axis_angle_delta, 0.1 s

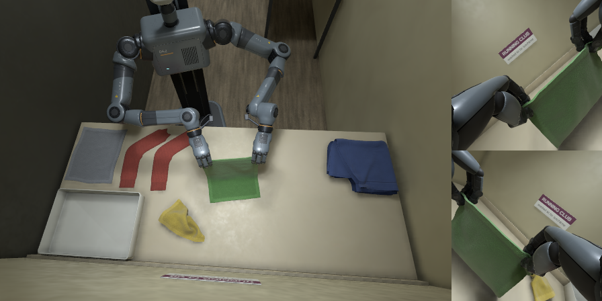R 633 21 199, 37 4 -93, 92 7 38, 0, tips 17 43 123, 24 57 125, 6 56 125, -13 50 121. L 671 232 197, 35 -16 -92, -84 38 -38, 0, tips 18 -42 122, 24 -56 123, 6 -51 125, -13 -49 121. Base. Camera 1009 54 1196, -38 5 -92, 22 97 -4

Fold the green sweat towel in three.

right position: -1.4 0.2 -1.4; rotation: -0.16 0.99 0.00 1.1; thumb: 0.5 3.1 -1.7; index: -0.2 -2.2 -1.0; middle: 0.0 -1.1 -0.5; ring: 0.0 0.0 0.0
left position: -1.4 0.3 -1.3; rotation: 0.46 0.89 0.00 1.1; thumb: 0.4 -3.1 -1.7; index: -0.1 1.8 -0.8; middle: 0.0 1.2 -0.7; ring: 0.0 -0.1 0.0
base: 0.0 0.0 0.0
